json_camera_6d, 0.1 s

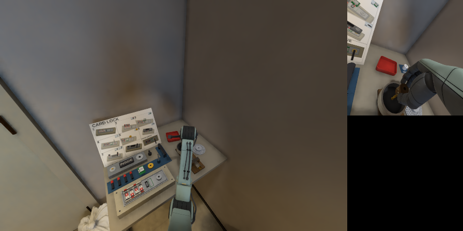R 73 184 823, 1 77 64, 13 -64 76, 26, tips 20 33 149, 31 79 149, 8 78 150, -13 48 72. Base. Camera 1591, 0 -84 -54
{"arm": {"position": [0.073, 0.184, 0.823], "rotation": [-0.992, -0.072, 0.106, 0.128, -0.639, 0.759], "gripper": 0.026, "thumb": [0.020, 0.033, 0.149], "index": [0.031, 0.079, 0.149], "middle": [0.008, 0.078, 0.150], "ring": [-0.013, 0.048, 0.072]}, "base": [0.000, 0.000, 0.000]}

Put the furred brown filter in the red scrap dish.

{"arm": {"position": [0.063, 0.161, 0.831], "rotation": [-0.994, -0.063, 0.092, 0.111, -0.639, 0.761], "gripper": 0.011, "thumb": [0.020, 0.041, 0.147], "index": [0.031, 0.076, 0.148], "middle": [0.008, 0.075, 0.149], "ring": [-0.013, 0.050, 0.069]}, "base": [0.000, 0.000, 0.000]}
